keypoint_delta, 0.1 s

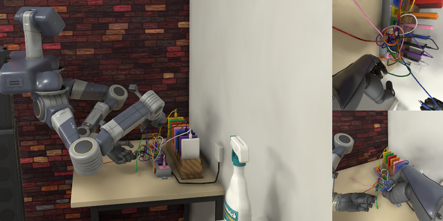R -88 508 1650, -45 78 44, 59 -11 80, 0, tips 15 37 124, 16 54 126, 6 46 63, -10 42 56, -22 42 51. L -128 618 1687, 82 -24 -52, -45 -82 -35, 10, tips 18 -29 106, 18 -65 108, 6 -43 74, -10 -40 66, -21 -39 60. Base. Camera 739, 0 26 97, 100 1 0

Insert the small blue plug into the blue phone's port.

R500500499497500497503499505t501512496i502487495m500500500r500500500l500500500 L500500500500500499500500499t500501500i500500500m500500500r500500499l500500500 B500500500
